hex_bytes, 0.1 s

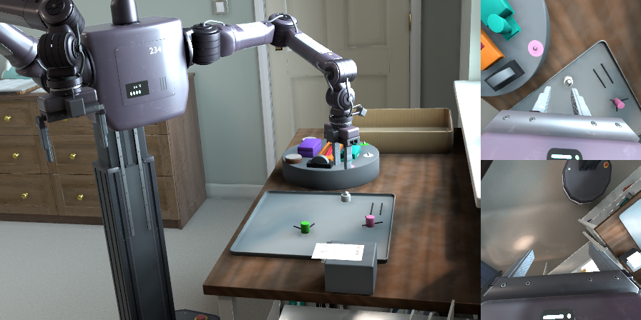R -379 378 1243, 0 100 0, 81 0 59, 110. L 255 661 1784, 0 100 0, 51 0 -86, 40. Base. Camera 778, -3 33 94, 100 9 0

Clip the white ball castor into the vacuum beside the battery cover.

8008008008008008000007E28578B5800800800A3B800800800
